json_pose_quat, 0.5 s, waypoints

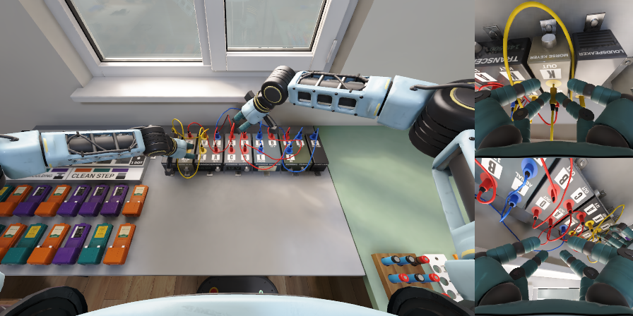R 605 -23 201, 37 34 -87, -67 74 1, 33, tips 19 -24 109, 19 25 109, -19 17 131, -19 -17 131. L 573 206 82, 52 -8 -85, 12 99 -2, 32, tips 19 24 109, 19 -24 109, -19 -12 132, -19 10 131. Base. Head 0 53. Camera 128 1 635, 60 0 -80, 0 -100 0
{"right": {"position": [0.605, -0.023, 0.201], "rotation": [0.241, -0.347, 0.901, 0.096], "gripper": 0.033, "thumb": [0.019, -0.024, 0.109], "index": [0.019, 0.025, 0.109], "middle": [-0.019, 0.017, 0.131], "ring": [-0.019, -0.017, 0.131]}, "left": {"position": [0.573, 0.206, 0.082], "rotation": [0.275, 0.056, 0.960, -0.025], "gripper": 0.032, "thumb": [0.019, 0.024, 0.109], "index": [0.019, -0.024, 0.109], "middle": [-0.019, -0.012, 0.132], "ring": [-0.019, 0.010, 0.131]}, "base": [0.000, 0.000, 0.000], "head": [0.001, 0.925]}

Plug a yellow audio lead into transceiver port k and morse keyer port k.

{"right": {"position": [0.605, -0.023, 0.200], "gripper": 0.032, "index": [0.019, 0.024, 0.109]}, "left": {"position": [0.573, 0.206, 0.081], "rotation": [0.273, 0.055, 0.960, -0.025], "middle": [-0.019, -0.020, 0.131], "ring": [-0.019, 0.020, 0.130]}}
